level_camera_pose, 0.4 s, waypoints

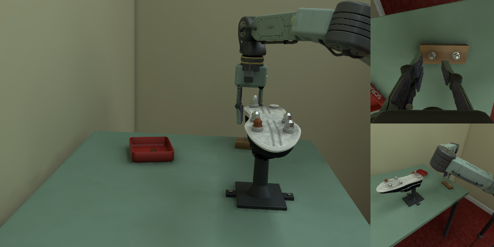R 189 310 1293, 0 100 -1, 97 0 -23, 35. Base. Camera 399, 1 25 97, 100 -3 0
R547577573500600499597500477035 B500500500

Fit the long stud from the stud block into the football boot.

R547589574500600500597500476026
